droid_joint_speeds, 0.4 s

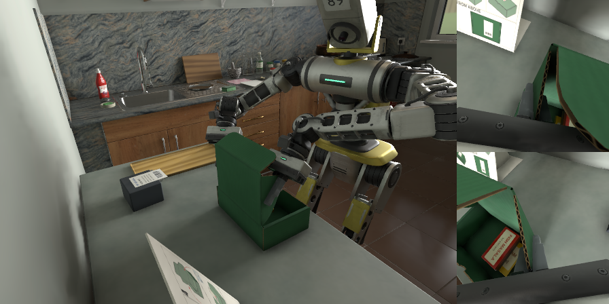R joints 41 44 -43 116 52 -67 14, 502 -121 146, 55 44 -71, 63 -78 0, 2. L joints 94 36 -108 114 40 -73 94, 527 120 147, 71 3 -71, 4 -100 0, 2. Torso joints 387. Base. Camera 924 536 549, -52 -74 -42, -80 59 -6

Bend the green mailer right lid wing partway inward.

[0.01, -0.55, -0.23, 0.19, -1.29, -0.96, 1.40, 1.00, -0.02, 0.08, 0.04, 0.03, 0.00, 0.10, -0.14, 1.00, -0.002, 0.000, 0.000, 0.000]
